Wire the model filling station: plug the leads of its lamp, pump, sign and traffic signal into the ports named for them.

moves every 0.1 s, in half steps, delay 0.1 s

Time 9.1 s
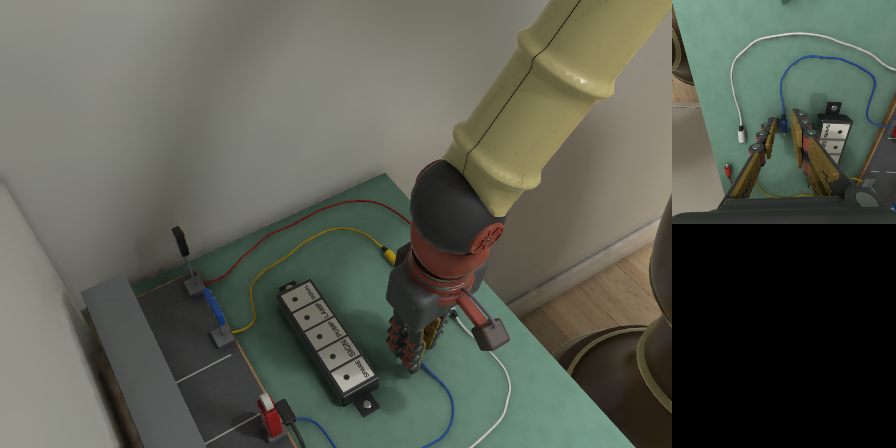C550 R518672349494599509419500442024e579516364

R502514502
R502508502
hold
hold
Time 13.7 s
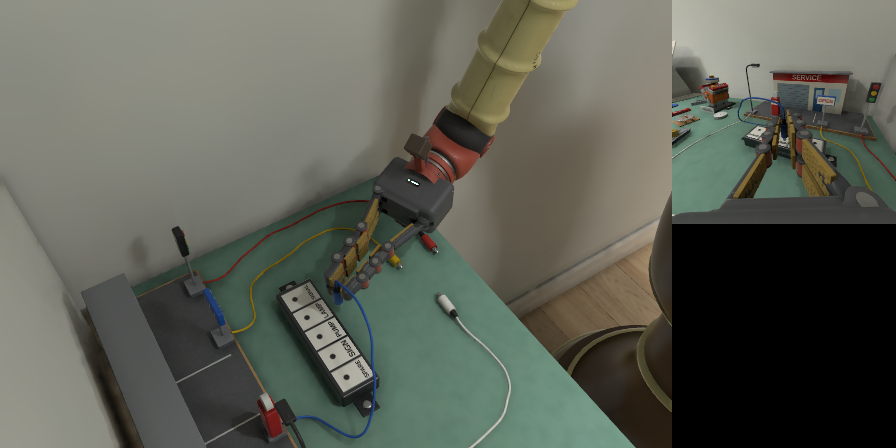C550 R495660364440511421420499560011e574556409

R481498471
R489498480
R494496489
hold
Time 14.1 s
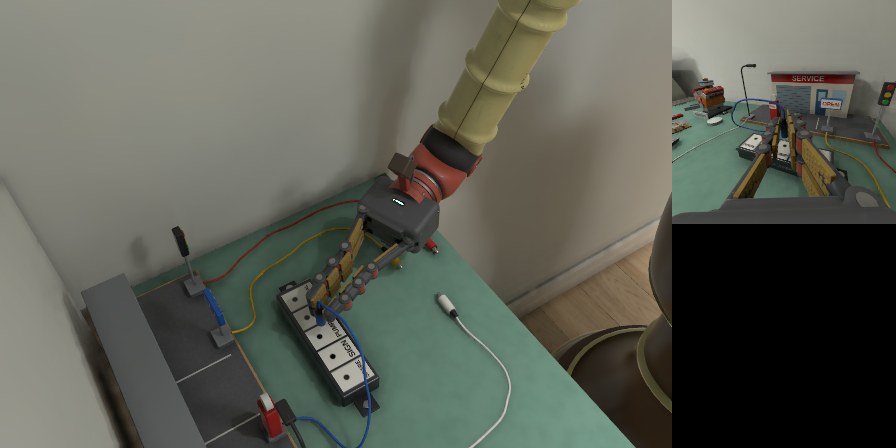C550 R491661358440511421420499561011e573557406

hold
R504496499
hold
hold
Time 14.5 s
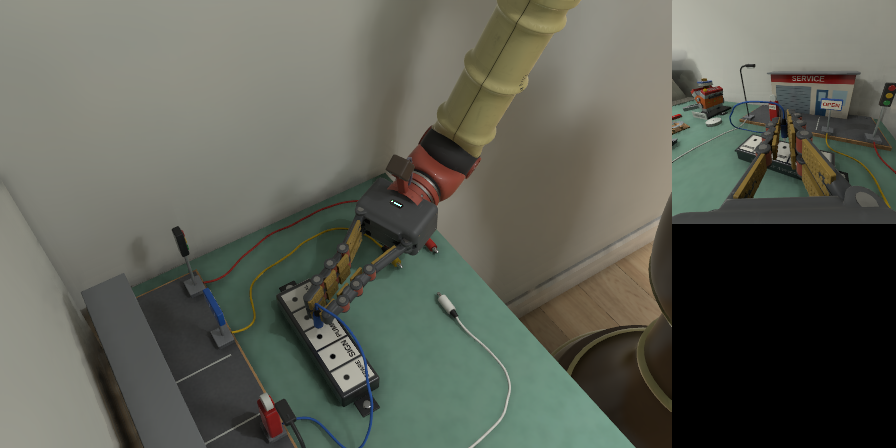C550 R491660358440511421420499561011e573557405

R504496497
hold
R504496497
hold
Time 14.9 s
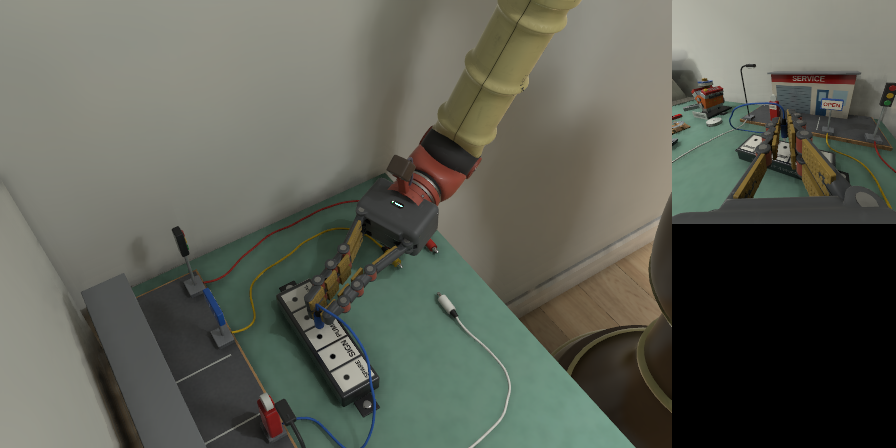C550 R491660358440511421420499561011e573556405

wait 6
R502502500
R502508500
R502512500
R502512500
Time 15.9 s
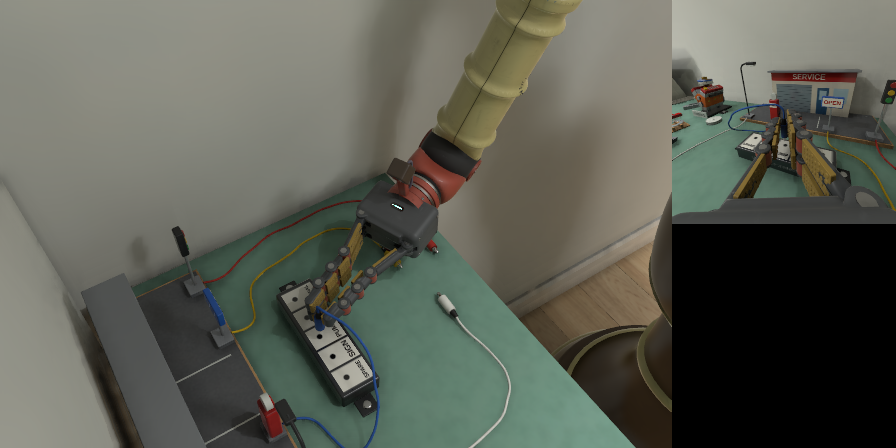C550 R491662358440511421420499560011e572558405

R502510500
R502508500
R504508497
R504512497
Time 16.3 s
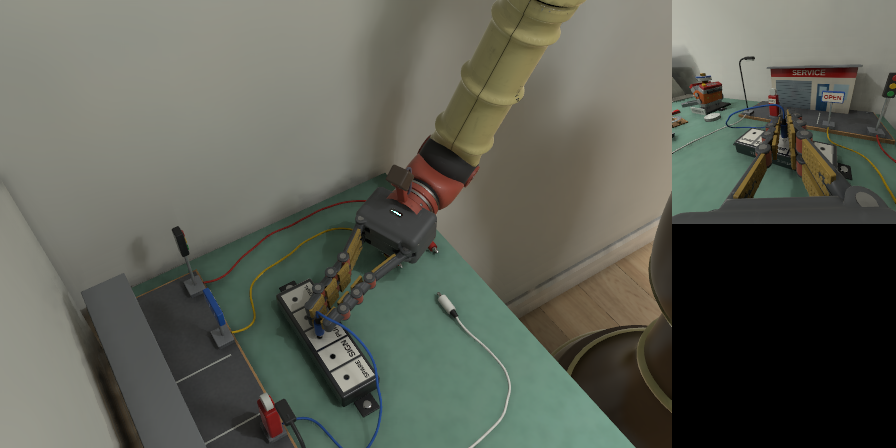C550 R491665358440511421420499560011e572560406

R504518499
R504524499
R504522497
hold
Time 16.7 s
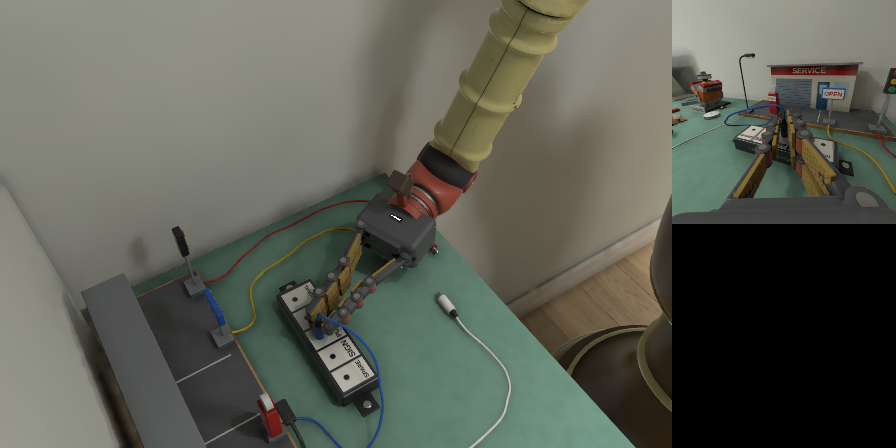C550 R491667358440509421420498560011e571564406

hold
hold
R506502499
R506494499
hold
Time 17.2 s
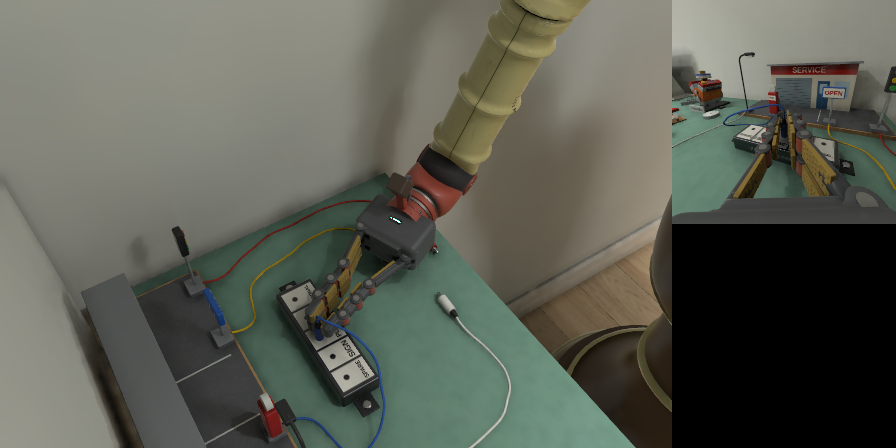C550 R491667357440509421420498560011e571564406

hold
R506494501
hold
R504494501500500500510
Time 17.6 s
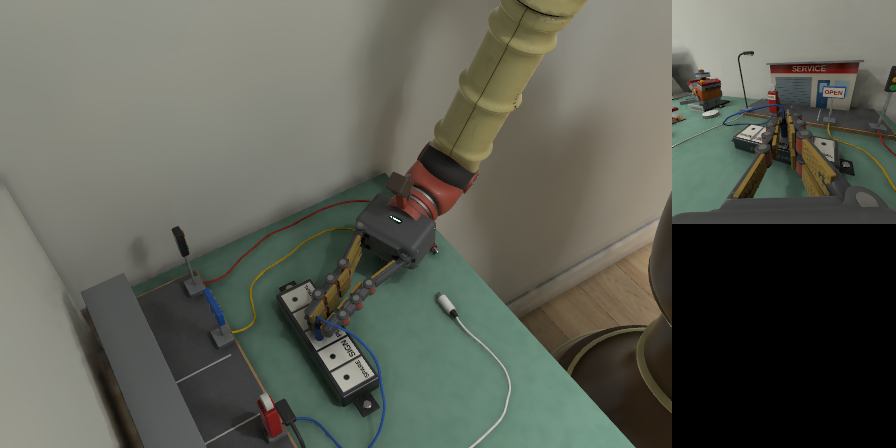C550 R491667357439511421421498561011e571562405

R504494499500500500508
hold
hold
hold
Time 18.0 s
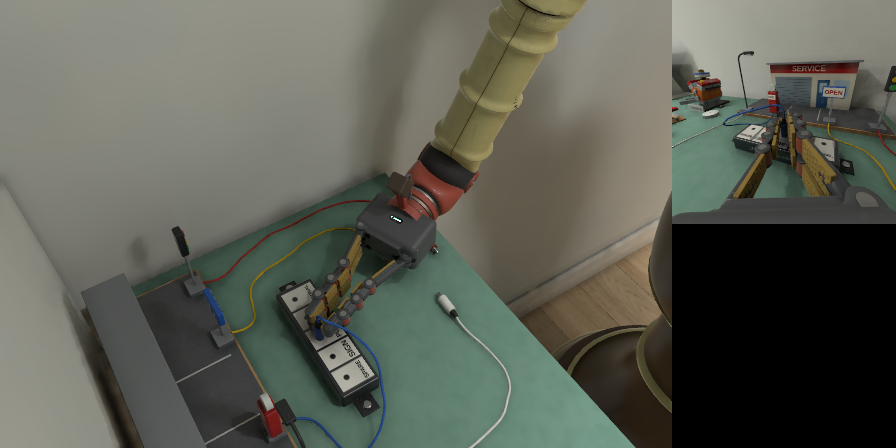C550 R491667357439511421421498561013e571562405

hold
R507494507503500504500
R517492520509498509500
R522488527525494520500
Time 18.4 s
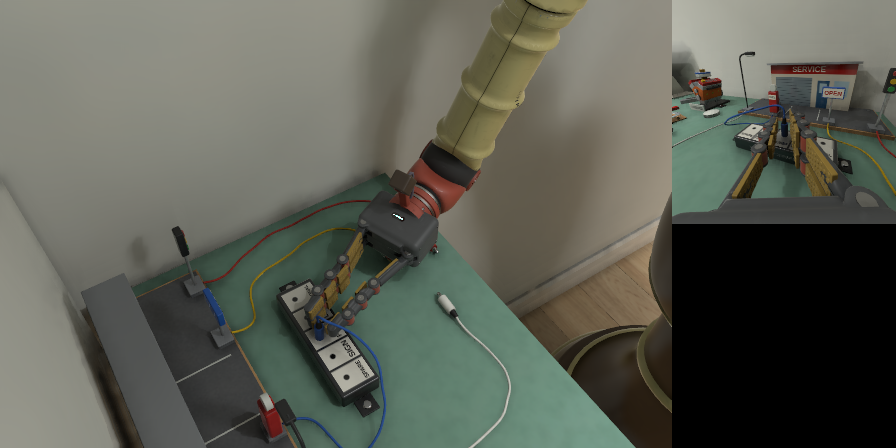C550 R492667359440512421420495560019e572561407

R522488525542490534500
R519490519553486542500
R515490516556482546500
R512490514556480546509
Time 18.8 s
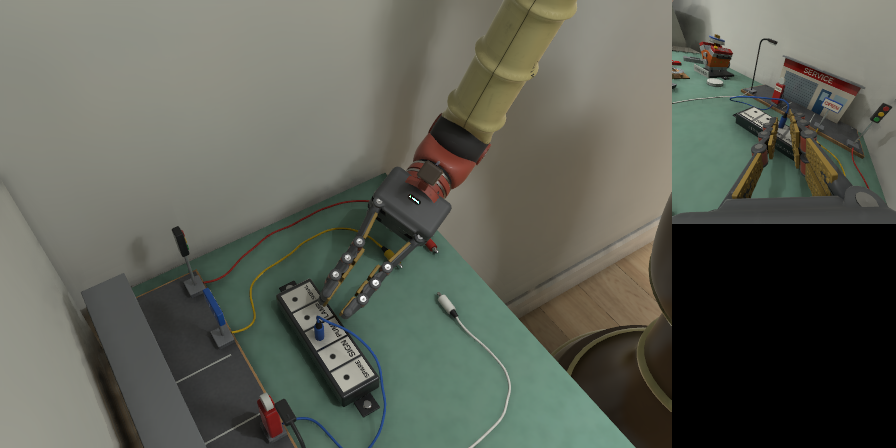C550 R496665364441521422422458547019e576556409

R510492515555478544500
R512492512555476544500
R512490512553474544500
R512492512553472542500
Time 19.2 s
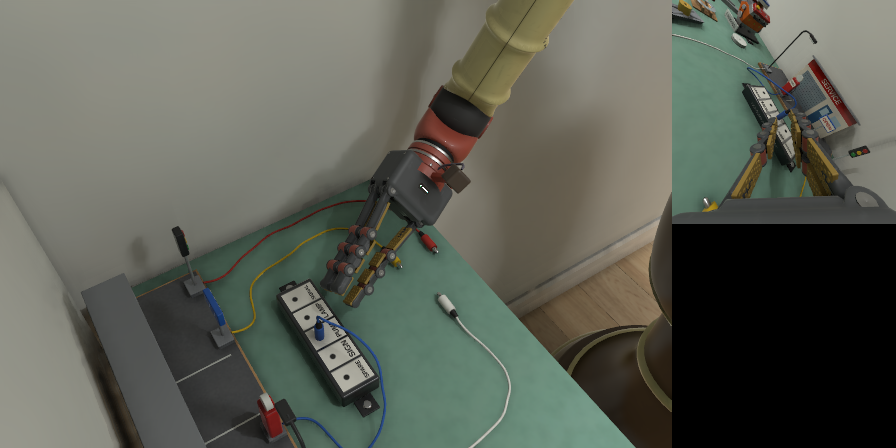C550 R498664367445534424438422510025e582548409

R510492515553468540500
R510492513551466539500
R508490513551466539500
R510492513551464539500
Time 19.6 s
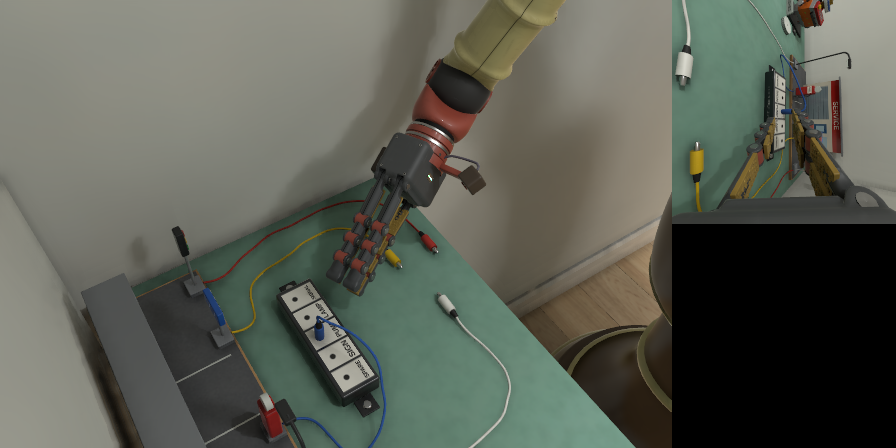C550 R500663371451548427471412461028e588541407

R512492514548460537500
R510492515548458535500
R510494515546458533500
R510494515545456531500
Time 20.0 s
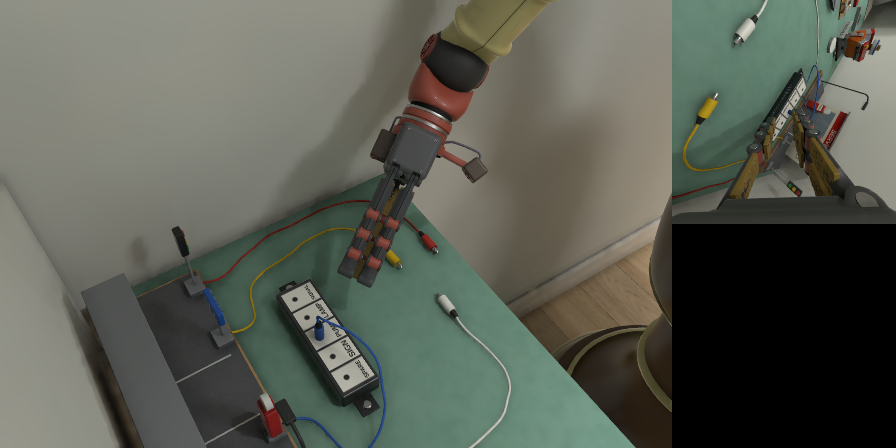C550 R501662373457559432506427432028e592537406

R510492515545454529500
R511490517543452528500
R513494516541452526500
R511494517540450524500
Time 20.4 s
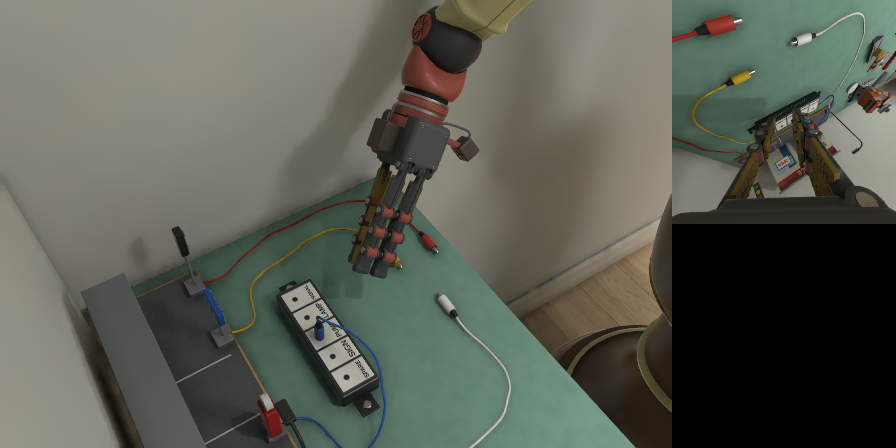C550 R504661377464571440545456422028e595533404

R511494517540448520500
R511494517537448518500
R510494515535446517500
R512496514535444515500
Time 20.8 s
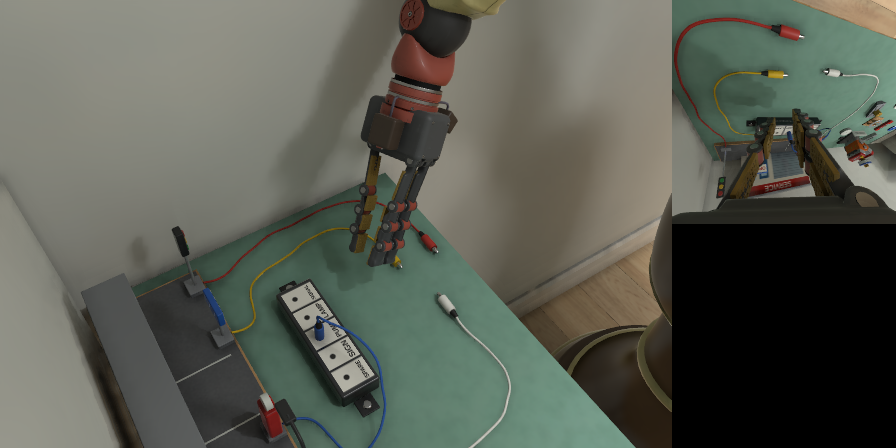C550 R506661381474582450577486438028e597530402

R511496517534444513500
R510498515532444511500
R510498515530442508500
R512500514529442506500
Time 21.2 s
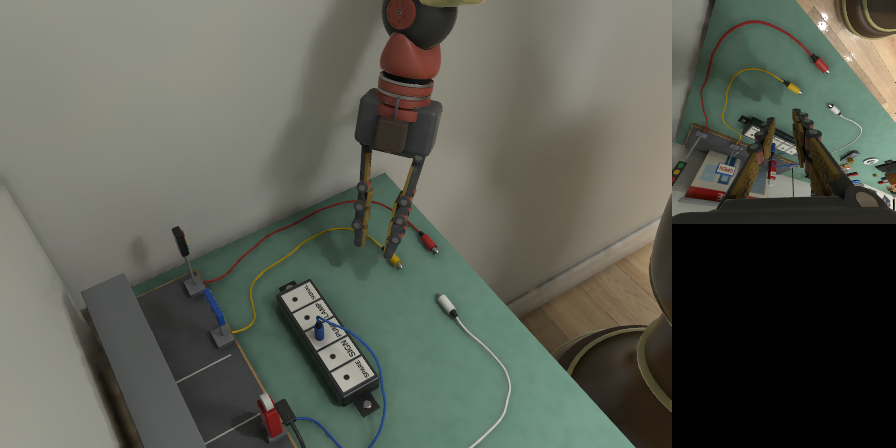C550 R507661384484591462596506474028e596528399

R512500514529440504500
R512502514526440500500
R510502515524440498500
R510508515522442497500
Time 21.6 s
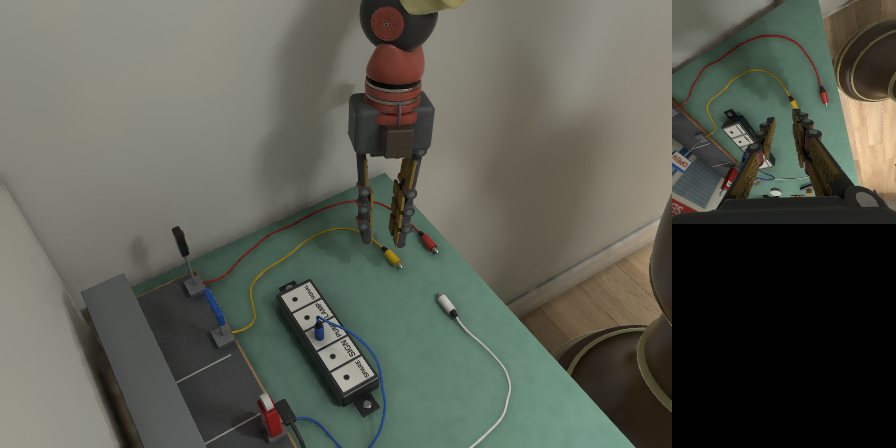C550 R509662388496597477597509520028e593528397

R510510513521442495500
R509514509517454493500
R507516505510476496500
R505512503
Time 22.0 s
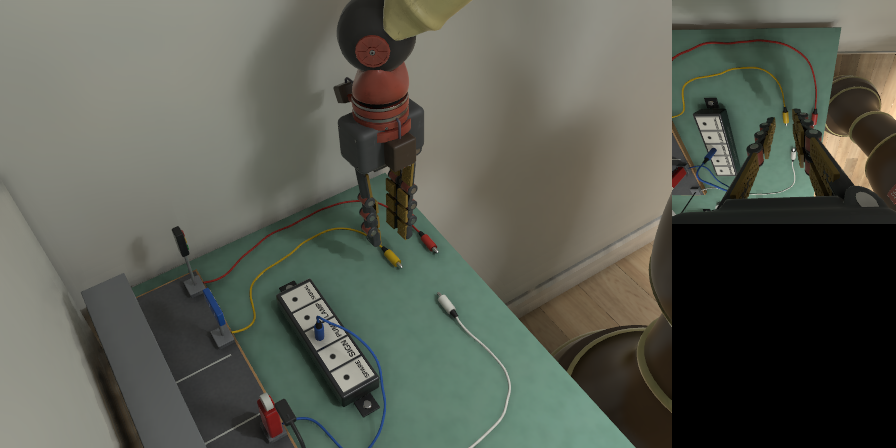C550 R510665391506599491583500556028e588530393

R504504501
R504498499500500500500
hold
hold
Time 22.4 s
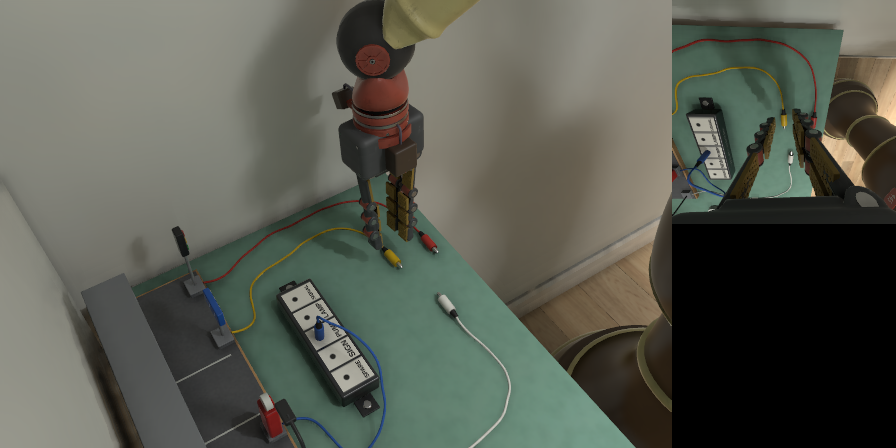C550 R511666391506599491583500556028e588531393

hold
hold
Re506514497
hold
hold
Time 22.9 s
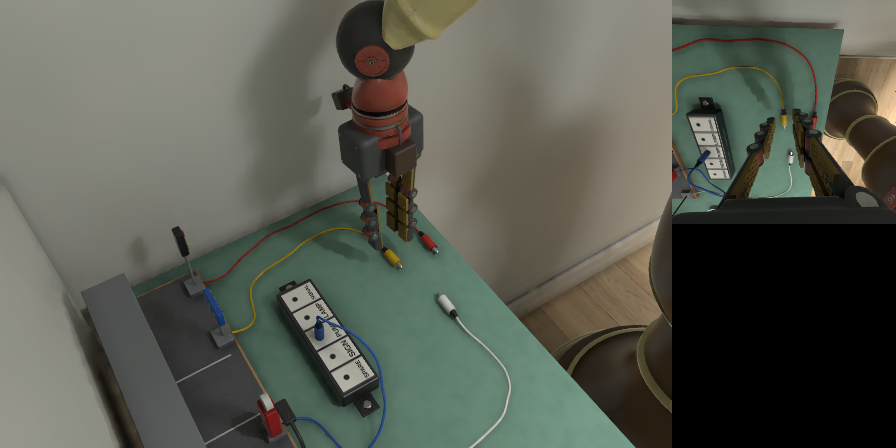C550 R511666391506599491583500556028e588531393

hold
R502506502500500500496
R500516502
R500524502
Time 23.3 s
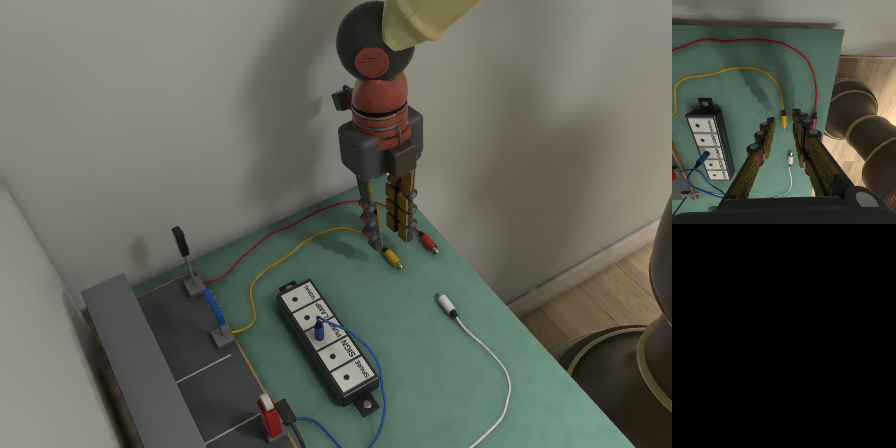C550 R510668391506599491583500556027e587533393

R500524502
R504522499
R504516499
R504512499
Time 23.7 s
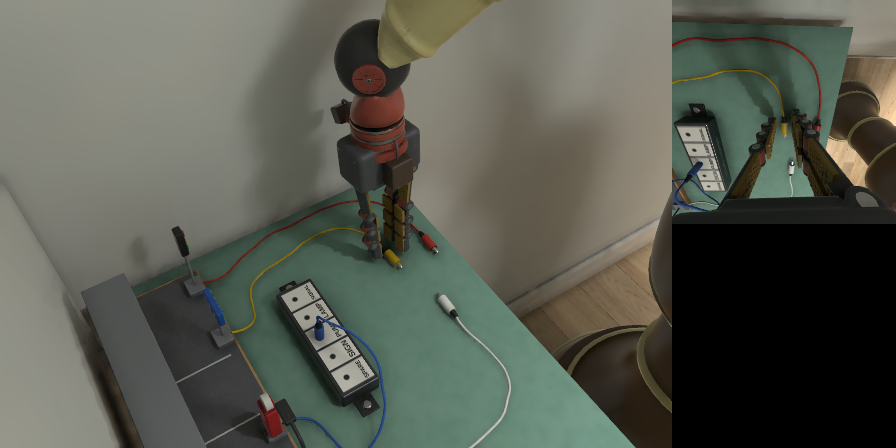C550 R510674391507599491583500556024e585536394

R502508500
hold
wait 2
R502500498500500500476
Re502512500
